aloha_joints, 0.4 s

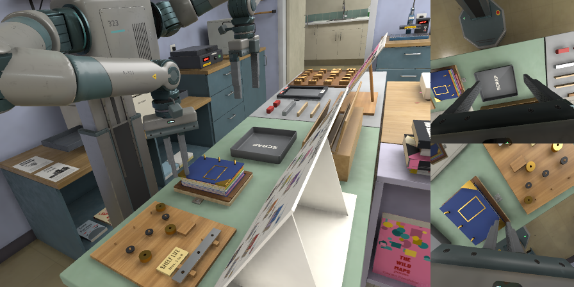R joints 84 45 -106 133 73 -78 -47, 427 -190 61, 0 0 -100, -67 -74 -1, 20. L joints 115 37 -119 130 -83 68 -94, 459 166 191, 0 1 -100, 0 100 1, 121. Torso joints 784. Camera 891 -651 431, -53 73 -42, 83 54 -11
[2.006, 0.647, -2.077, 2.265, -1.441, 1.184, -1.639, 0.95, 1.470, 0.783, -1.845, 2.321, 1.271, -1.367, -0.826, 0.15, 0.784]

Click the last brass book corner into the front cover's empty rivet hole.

[2.005, 0.646, -2.076, 2.259, -1.439, 1.185, -1.643, 0.95, 1.453, 0.781, -1.853, 2.305, 1.255, -1.357, -0.837, 0.00, 0.783]
